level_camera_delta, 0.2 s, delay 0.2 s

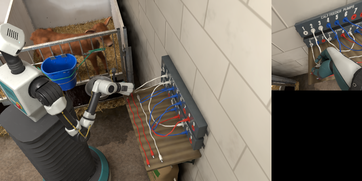R -109 1162 1111, 2 65 76, 98 15 -15, 11, tips 15 28 124, 15 65 126, 7 44 74, -10 40 66, -21 39 60. Base. Camera 1350, -4 74 67, 100 5 0

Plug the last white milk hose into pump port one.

R495569492491467488501t500499500i500501500m500500500r500500499l500501500 B500500500
